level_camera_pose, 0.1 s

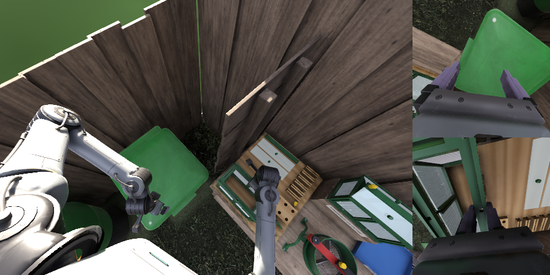R 243 837 109, 0 100 0, 72 0 69, 26. L -226 785 8, 0 100 0, -88 0 48, 94. Base. Camera 1020, 0 92 40, 100 0 0
R561709277500600500572500569026 L444696252500600500412500548094 B500500500

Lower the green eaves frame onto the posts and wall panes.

R561710277500600499572501569000
